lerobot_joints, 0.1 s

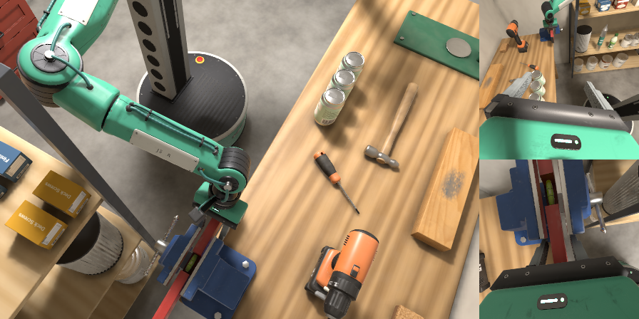R joints 95 76 -114 87 66 -76 -73, 542 -680 87, 2 -43 -90, -100 -2 -1, 45. L joints 55 23 -29 118 -89 85 -31, 494 9 366, 0 -85 -53, -95 16 -25, 110. Torso joints 734. Camera 655 -833 937, -16 37 -91, 87 49 5
{"right_j1.pos": 95.2, "right_j2.pos": 75.7, "right_j3.pos": -113.9, "right_j4.pos": 86.9, "right_j5.pos": 66.3, "right_j6.pos": -76.5, "right_j7.pos": -73.0, "right_grip.pos": 41, "left_j1.pos": 54.8, "left_j2.pos": 23.4, "left_j3.pos": -29.3, "left_j4.pos": 117.7, "left_j5.pos": -88.7, "left_j6.pos": 85.1, "left_j7.pos": -31.5, "left_grip.pos": 100, "t1.pos": 733.8}

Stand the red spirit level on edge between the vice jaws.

{"right_j1.pos": 95.2, "right_j2.pos": 75.7, "right_j3.pos": -113.9, "right_j4.pos": 87.0, "right_j5.pos": 66.1, "right_j6.pos": -76.4, "right_j7.pos": -72.9, "right_grip.pos": 45, "left_j1.pos": 54.8, "left_j2.pos": 23.4, "left_j3.pos": -29.3, "left_j4.pos": 117.7, "left_j5.pos": -88.7, "left_j6.pos": 85.1, "left_j7.pos": -31.4, "left_grip.pos": 100, "t1.pos": 733.8}
